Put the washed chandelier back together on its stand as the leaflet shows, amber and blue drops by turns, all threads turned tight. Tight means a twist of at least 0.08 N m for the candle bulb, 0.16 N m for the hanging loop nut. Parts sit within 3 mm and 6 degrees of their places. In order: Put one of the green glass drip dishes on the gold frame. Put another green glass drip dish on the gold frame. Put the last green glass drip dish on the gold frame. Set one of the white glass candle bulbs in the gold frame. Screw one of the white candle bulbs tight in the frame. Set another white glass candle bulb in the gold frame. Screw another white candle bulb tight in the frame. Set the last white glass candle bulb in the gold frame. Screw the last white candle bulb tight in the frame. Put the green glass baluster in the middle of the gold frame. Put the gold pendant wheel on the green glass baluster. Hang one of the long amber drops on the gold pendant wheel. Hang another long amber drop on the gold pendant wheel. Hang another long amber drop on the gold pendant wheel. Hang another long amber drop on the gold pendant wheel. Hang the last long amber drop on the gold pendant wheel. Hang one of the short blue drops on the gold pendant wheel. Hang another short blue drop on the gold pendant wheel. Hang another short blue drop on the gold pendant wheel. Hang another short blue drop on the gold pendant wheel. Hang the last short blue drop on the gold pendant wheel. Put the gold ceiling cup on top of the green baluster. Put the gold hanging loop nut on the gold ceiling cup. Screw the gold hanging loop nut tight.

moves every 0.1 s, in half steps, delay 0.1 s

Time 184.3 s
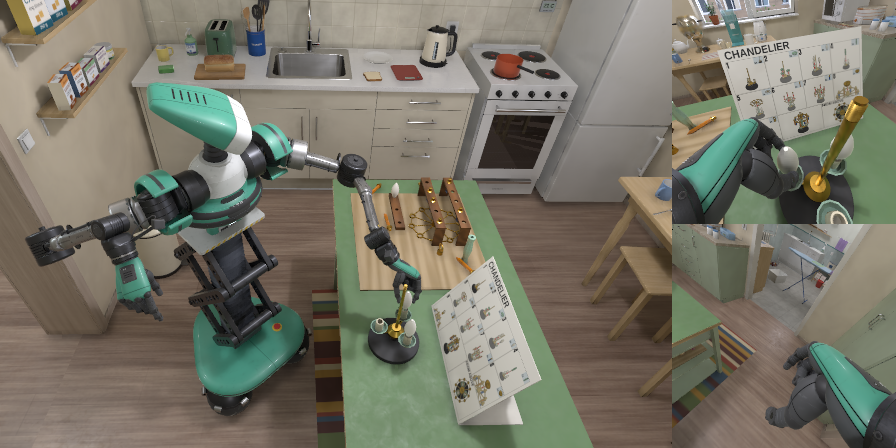C542 R402721417524597508531500405042t515508624i515586625m506544575r490540566l479539559e314720462 L568776469498586449400496496018t516476624i515432626m507455563r490457555l478458551e523730576

L503498499500528500500
L503500499500532500500
L503500499500534500500
L503498499500536500500
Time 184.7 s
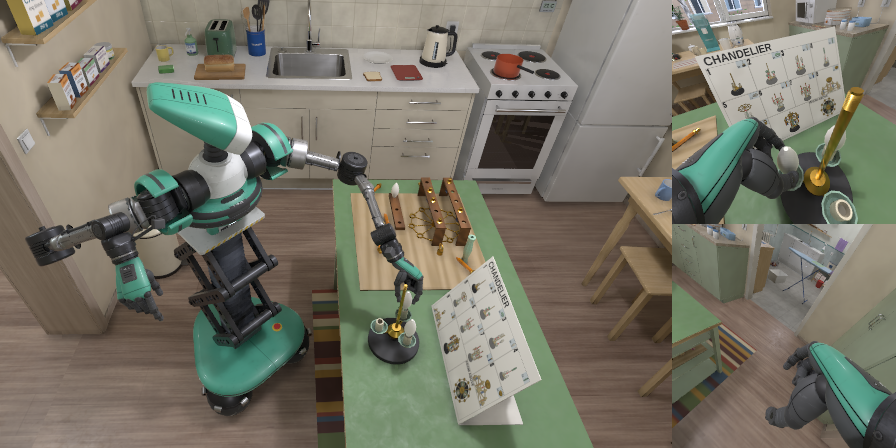C542 R402721417524597508531500405042t515508624i515586625m506544575r490540566l479539559e314720462 L568776469488586451402496517018t516476624i515432626m507455563r490457555l478458551e523729579

L503498499499536502500e502490505
L501498498499536502500
L501498498500536500500
L501498498498534499500
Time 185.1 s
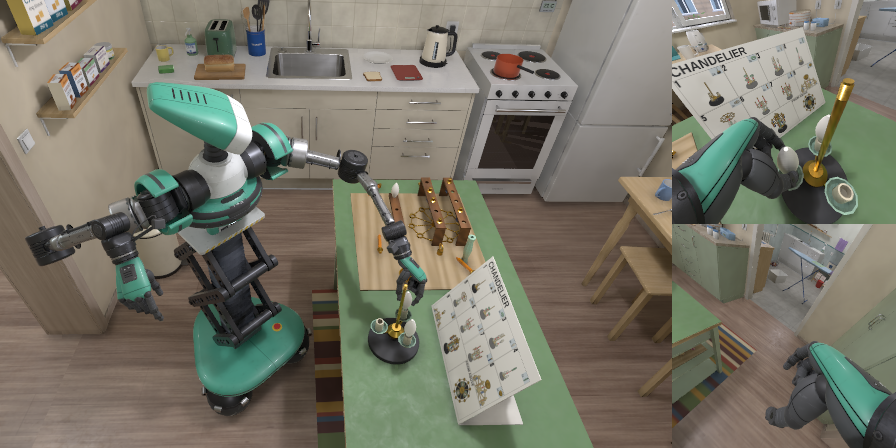C542 R402721417524597508531500405042t515508624i515586625m506544575r490540566l479539559e314720462 L568776469476586456409495541018t516476624i515432626m507455563r490457555l478458551e523728579

L501498498498532499500
L501498498498524499500
L499498497500518500500
hold
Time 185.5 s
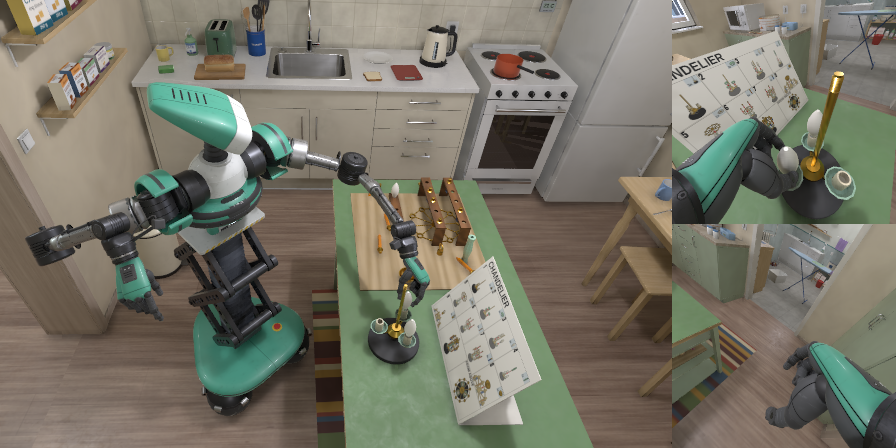C542 R402721417524597508531500405042t515508624i515586625m506544575r490540566l479539559e314720462 L569776469469586460418496557018t515476624i515432626m507455563r490457555l478458551e523729578

hold
L498498499
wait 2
Lt501492499i501509498
Lt500499500i500501500
Lt500501500i500499500
Lt500501500i500498500
Lt500502500i500498500
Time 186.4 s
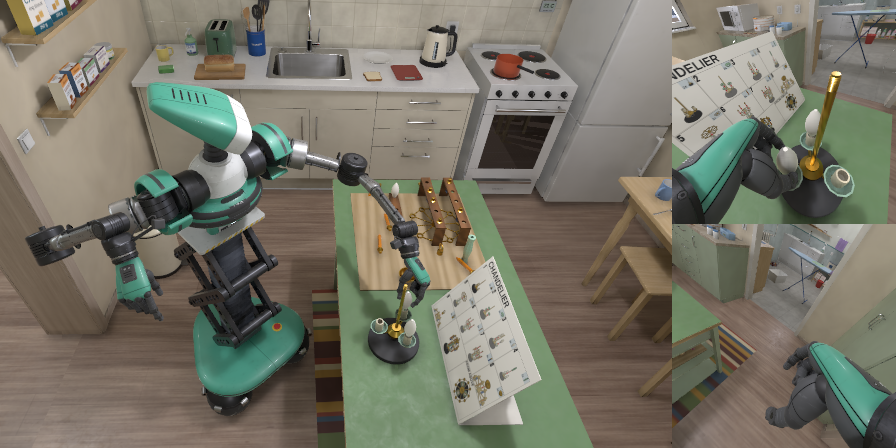C542 R402721417524597508531500405042t515508624i515586625m506544575r490540566l479539559e314720462 L568776469468586460418496558021t515477625i515429626m507455563r490457555l478458551e523729577

Lt500503500i500498500
Lt500505500i500495500m500501504r500501504l500502503
Lt500503500m500502507
Li500498500m499501509r500502507l501502506
Lr500501503l500500504
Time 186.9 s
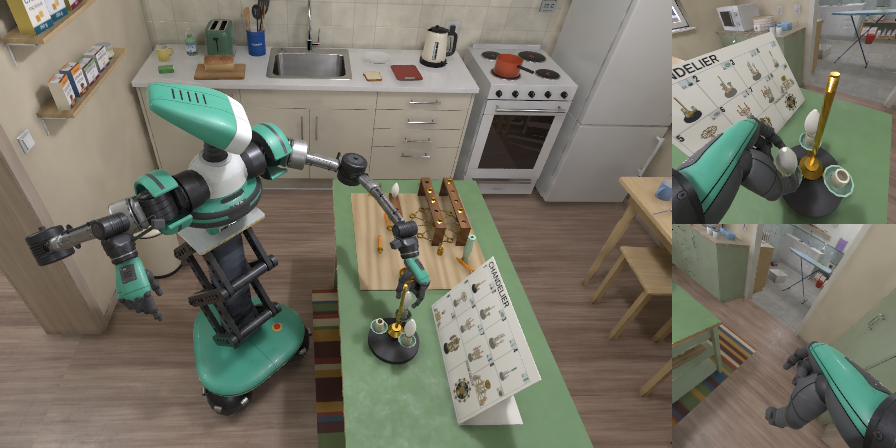C542 R402721417524597508531500405042t515508624i515586625m506544575r490540566l479539559e314720462 L568776469468586460418496558026t515482625i515424626m507457568r490458559l478460553e523729577

L500500504500496500500m500499504l500500502
L501500509501490498500m500500502r500500502l500500502
L503500514499482497500m500500502
L502500518499474497500
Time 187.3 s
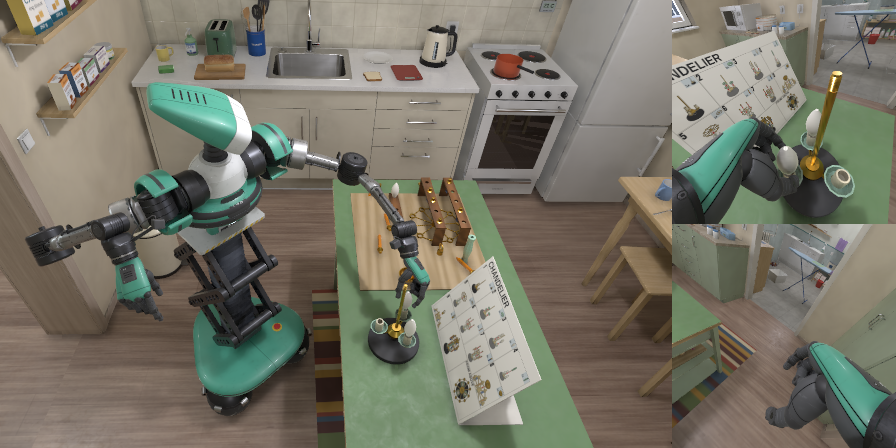C542 R402721417524597508531500405042t515508624i515586625m506544575r490540566l479539559e314720462 L569776470470586459416497554026t515482625i515425626m506457573r490459563l478460557e523729580

L502500522499468497500r500500502l500500501
L501500524499466497500
L500500522499470497500r500500502l501500501e501490524
L501500515499478497500
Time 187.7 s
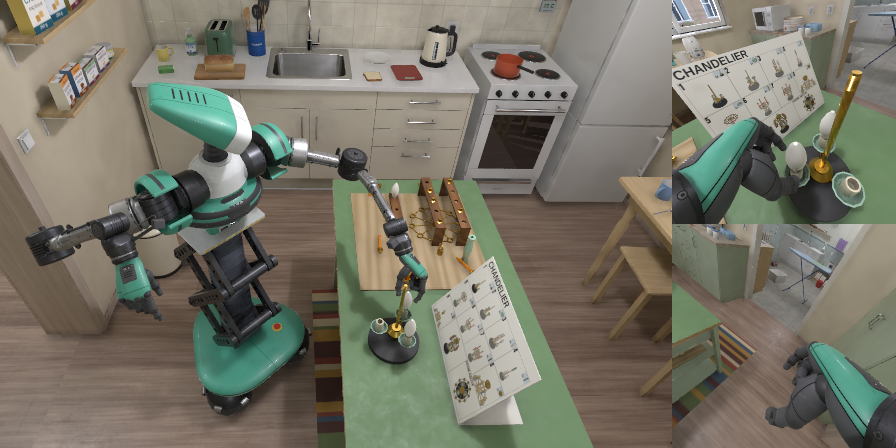C542 R402721417524597508531500405042t515508624i515586625m506544575r490540566l479539559e314720462 L569776474480586454407498537026t515482625i515425626m506457574r490459565l478460558e523728584

L488500508498486499500
L464500504l500501501
L463500490500498500500r500501500
L489500472
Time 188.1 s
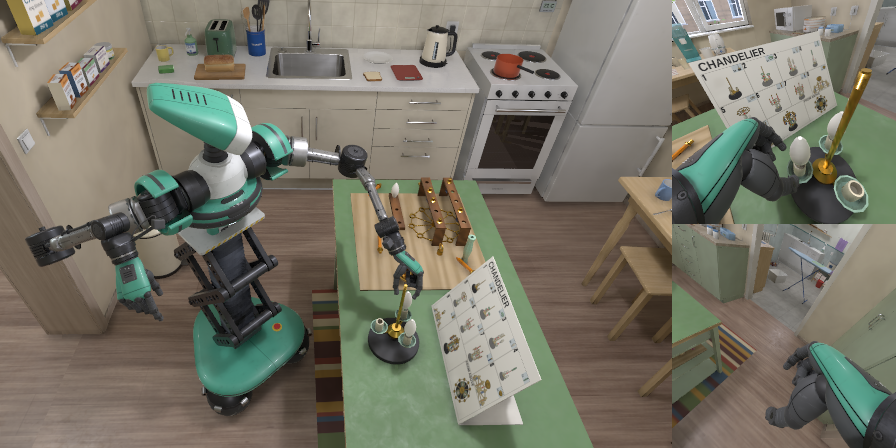C542 R402721417524597508531500405042t515508624i515586625m506544575r490540566l479539559e314721462 L565776476486586451404499527026t515482625i515425626m506457574r490459566l479461560e523728588

L501500458
L487500450i501502500
L495500451i502504499
L535500458i502507499
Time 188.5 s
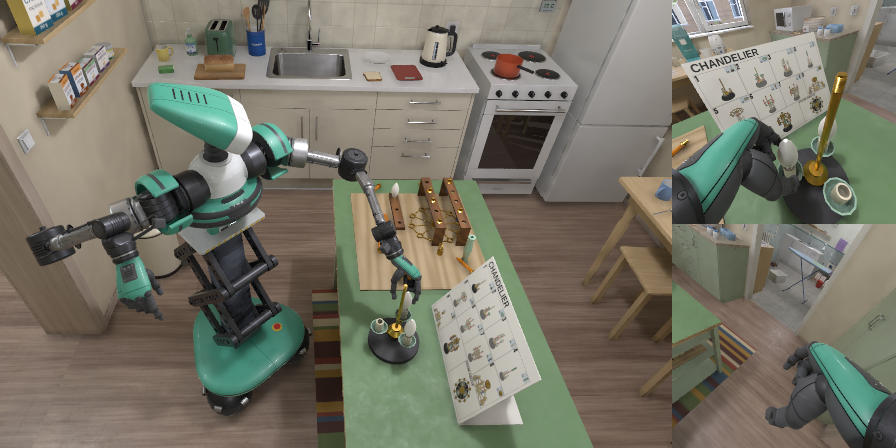C542 R403721417524597508531500405042t515508624i515586625m506544575r490540566l479539559e314721462 L565777468486586451403499526029t515482625i514420626m506457573r490460566l479461560e523729580

L546498475i501505499
L519500501i500501500
L504502529i500499501m500500502
L515500544t499497499m500500501e503490537
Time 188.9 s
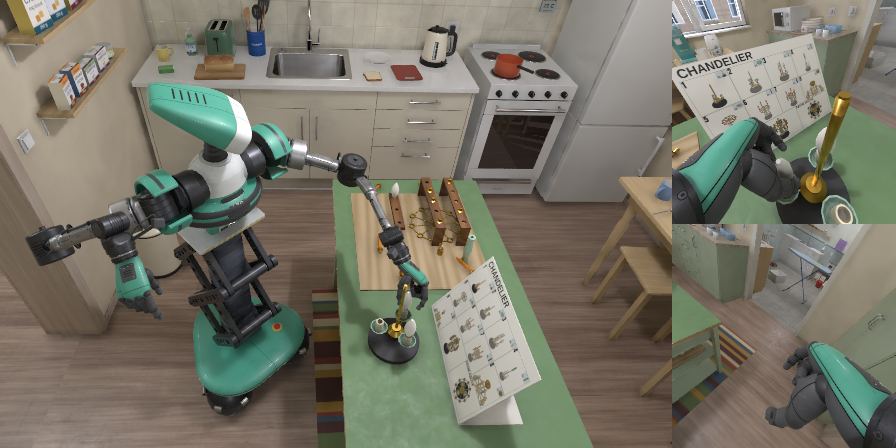C542 R402722417524597508531500405042t515508624i515586625m506544575r490540566l479539559e314721462 L570776466486586451404499527028t516484625i515426625m506457574r490460566l479461560e523729578

L503500548t498497499
L463500546t497494499
L447502521
L476500484t500499500
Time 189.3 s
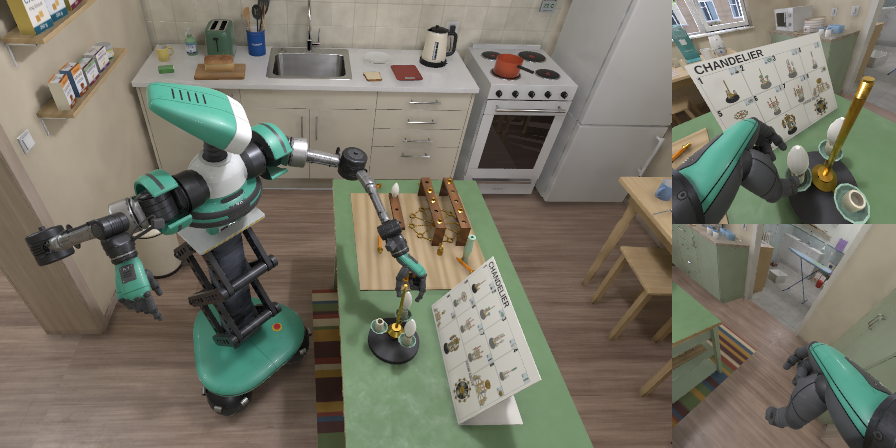C542 R402721417524597508531500405042t515508624i515586625m506544575r490540566l479539559e314720462 L568776474486586451404500526027t515482624i516425626m506457575r490460566l479461560e523728585

L497498458
L485498449t500501500i500503499
L496498454t500501500
L537498459i501508499
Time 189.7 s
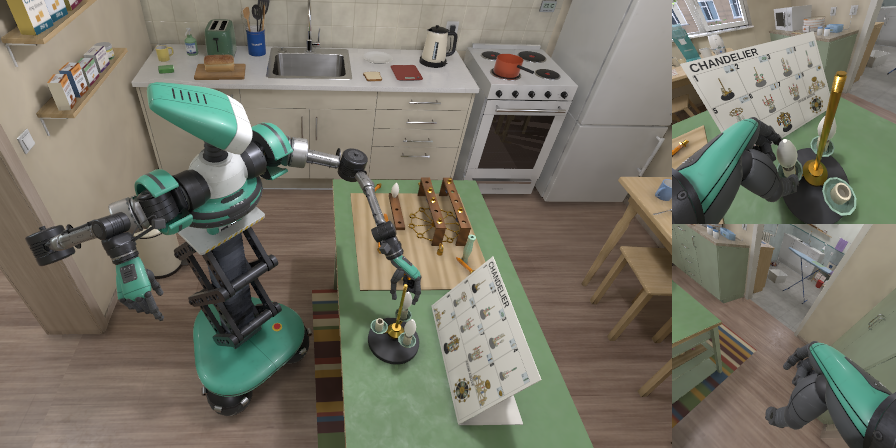C542 R402721417524597508531500405042t515508624i515586625m506544575r490540566l479539559e314720462 L565777468486586451403499526028t515481624i514419626m506457574r490460566l479461560e523729580

L547496473m500499502
L518500498i500501500e501492496
L505504532t500498500i500499500
L515500546
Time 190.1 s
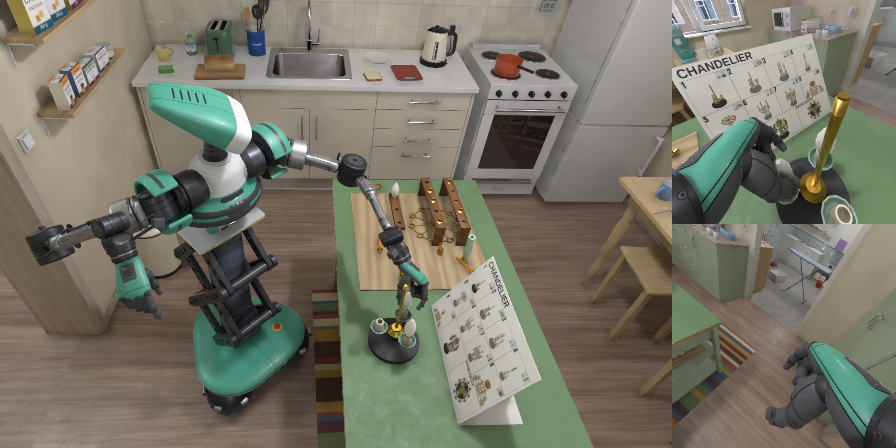C542 R402722417524597508531500405042t515508624i515586625m506544575r490540566l479539559e314720462 L570776466486586451404499527028t516484624i515426625m506457574r490460566l479461560e523728578

L503498548t499497500
L462498543t498494500
L448500519
L476500484t500499500
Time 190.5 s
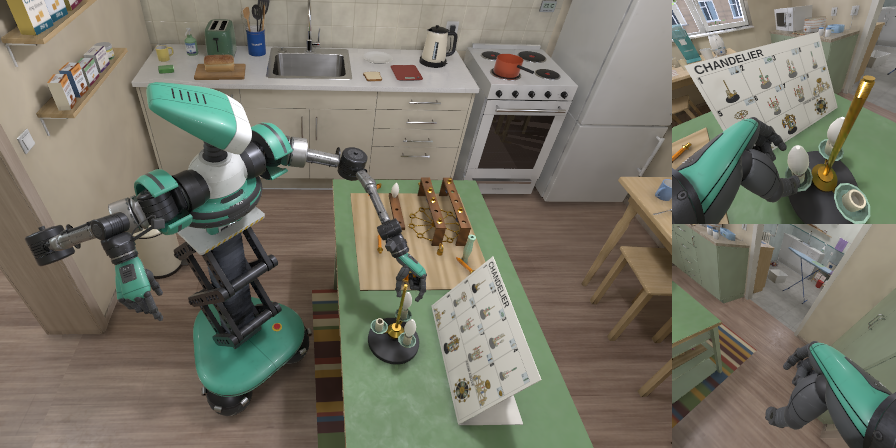C542 R402721418524597508531500405042t515508624i515586625m506544575r490540566l479539559e314720462 L566777475486586451404500526026t515481624i515425625m506456575r490460566l479461560e523728587

L496500460t500501500
L485500449
L497500452
L537500459i501508500e500496444
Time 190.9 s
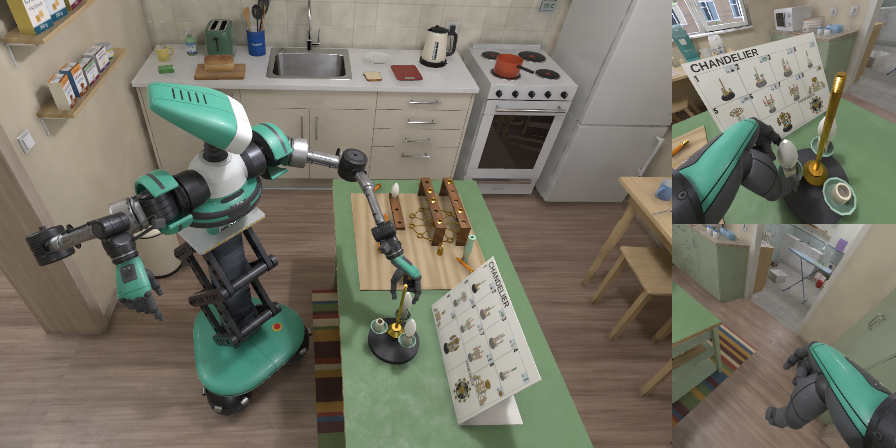C542 R402721417524597508531500405042t515508624i515586625m506544575r490540566l479539559e314720462 L565777468486586451403500526029t515481624i515419625m506457574r490460566l479461560e523729580

L547498473e499492457
L519500501i500501500
L503502531i500499500m500500501
L515500546
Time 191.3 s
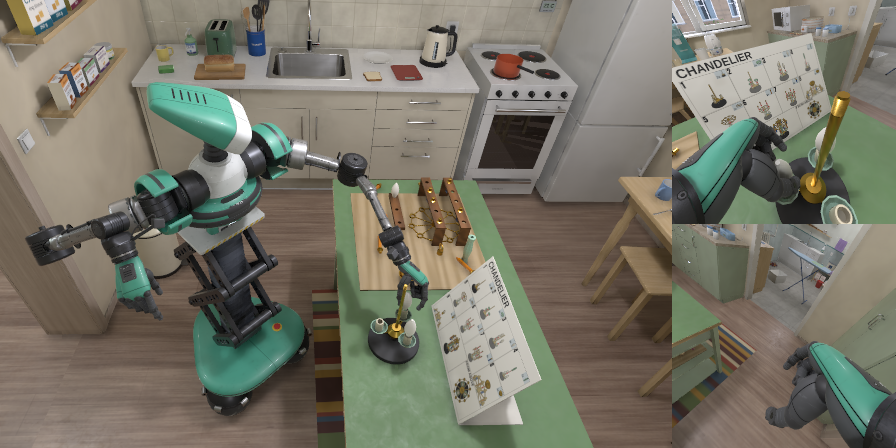C542 R402722417524597508531500405042t515508624i515586625m506544575r490540566l479539559e314720462 L570776466486586451404499527028t516484625i515426625m506456574r490460566l479461560e523728578

L523498541t498497499
hold
Lt498493499
hold
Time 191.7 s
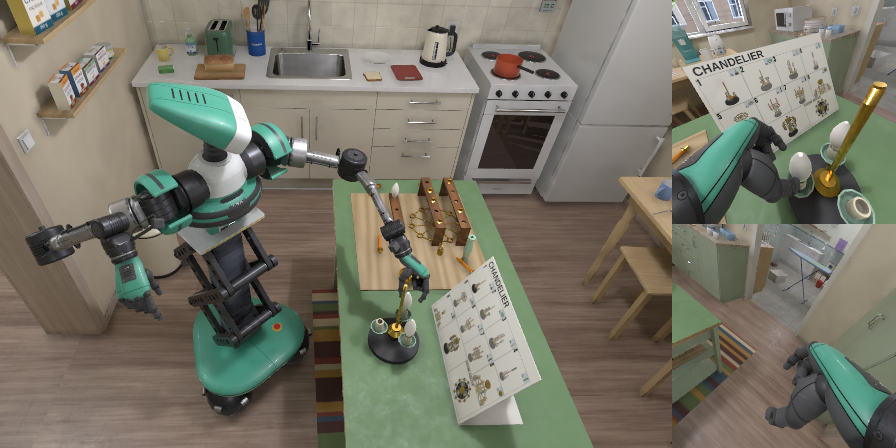C542 R402721418524597508531500405042t515508624i515586625m506544575r490540566l479539559e314720462 L573776473486586451404500526027t515483624i515425625m506457575r490460566l479461560e523728582

L501500498
L495500502t501496500
L465500514
L439502519
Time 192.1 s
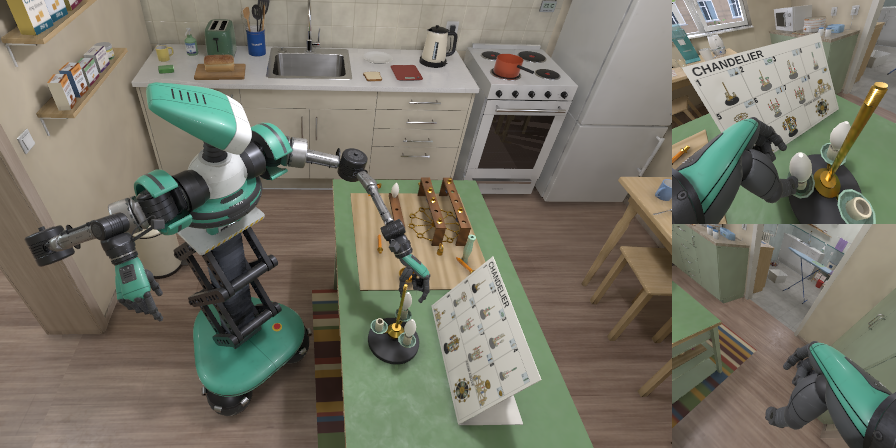C542 R402721417524597508531500405042t515508624i515586625m506544575r490540566l479539559e314720462 L572776472486586451404500527026t513482624i515425625m506457575r490460566l479461560e523728582

L455500500t501501500
L489498472
L494500455t500502500
L485500449
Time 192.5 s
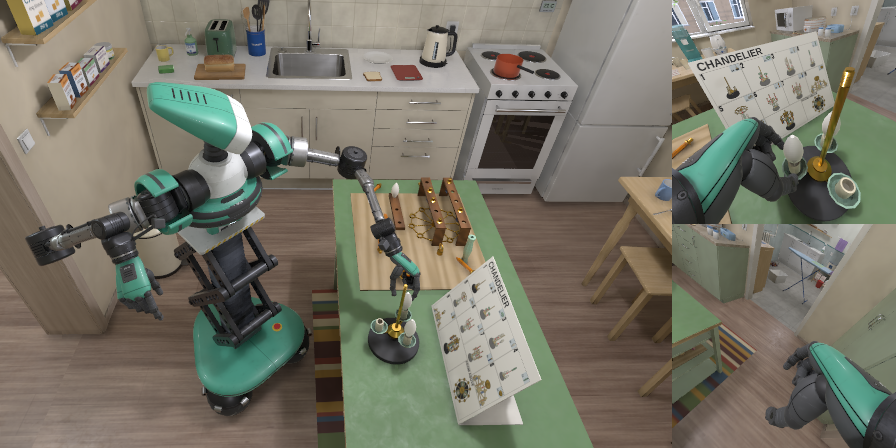C542 R402721418524597508531500405042t515508624i515586625m506544575r490540566l479539559e314720462 L566776472487586451403500526027t515480624i514421625m506457575r490460566l479461560e523729583

L513500454i501506500e500496451
L550500465i500507500e499492446
L537498486i500503500
L507504516i500499500
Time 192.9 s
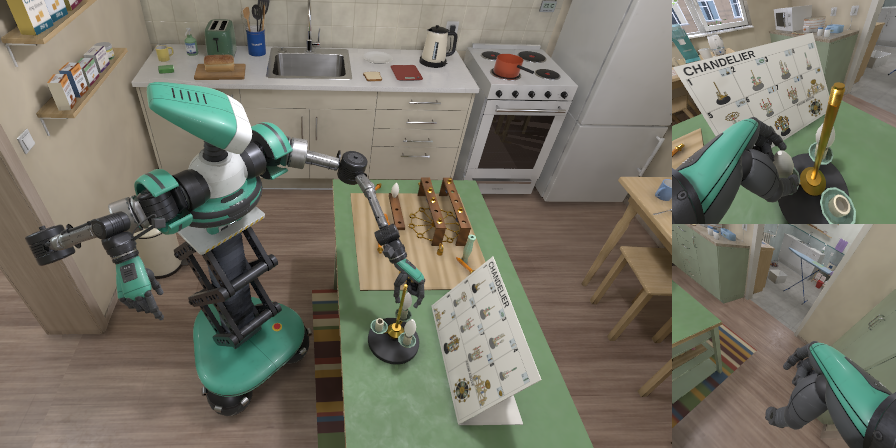C542 R402721418524597508531500405042t515508624i515586625m506544575r490540566l479539559e314720462 L570776465486586451404499527027t515483624i515426625m506457574r490460566l479461560e523728575

L508500541t500498500i500499500
L514500548
L485498546t498497500
L449500534t498495500
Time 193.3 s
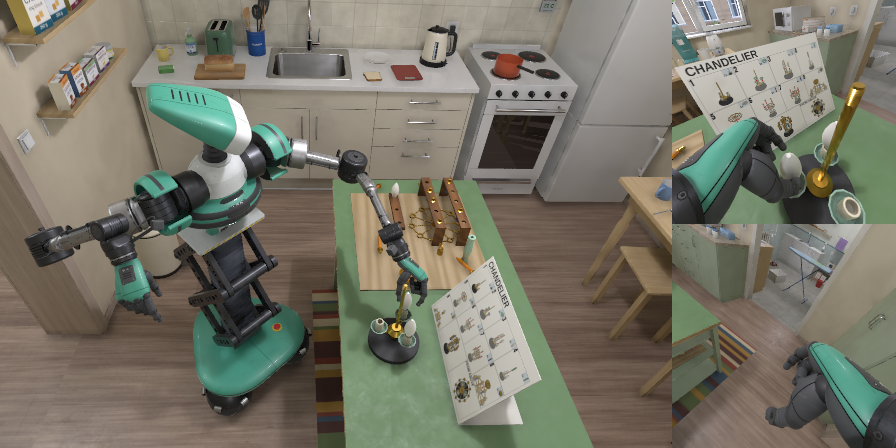C542 R402721417524597508531500405042t515508624i515586625m506544575r490540566l479539559e314720462 L571776472486586451404500526029t516484624i515425625m506457575r490460566l479461560e523728584

L457500501t500498500
L490498470t501500500
L494498453t500501500
L485500449t500501500
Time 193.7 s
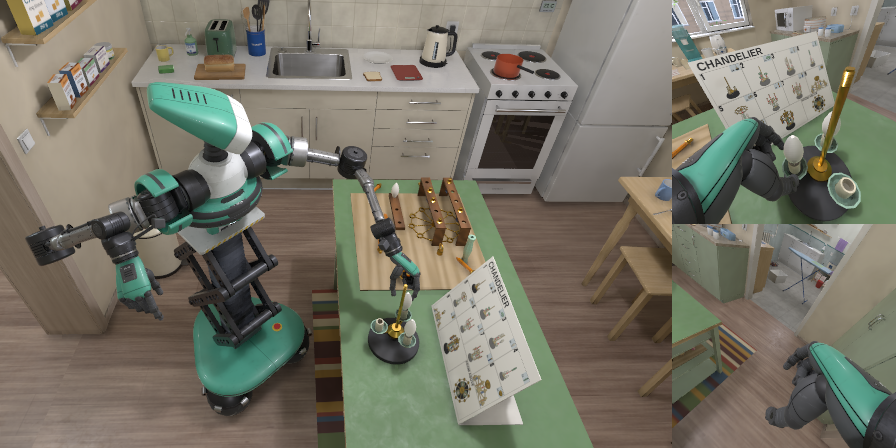C542 R402721418524597508531500405042t515508624i515586625m506544575r490540566l479539559e314720462 L566776472487586451403500526028t515481624i514421625m506457575r490460566l479461560e523729583

L515500456i501506500
L550498465i501507500e499494446
L537498486i500503500
L507504516i500499500
